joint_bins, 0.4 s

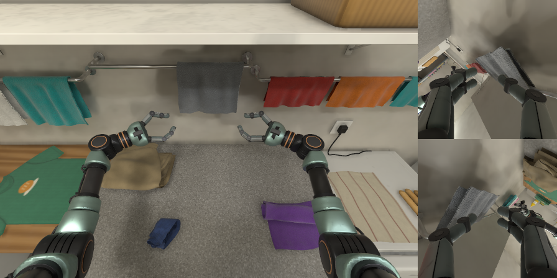R joints 31 12 69 99 -63 152, 696 -137 445, 52 85 5, -66 44 -61, 36, tips 0 -27 146, 12 26 146, -12 26 146. L joints 31 14 68 100 -64 145, 696 152 444, 52 -85 4, 60 40 69, 36, tips 0 27 145, 12 -26 147, -12 -26 147. Torso joints 876. Base. Head 0 43. Camera 138 0 883, 73 0 -68, 0 -100 0

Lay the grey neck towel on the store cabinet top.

128 127 130 128 136 168 73 128 128 128 128 128 128 128 128 128 126 125 131 130 138 183 74 128 128 128 128 128 128 128 128 128 128 128 128 128 128 128
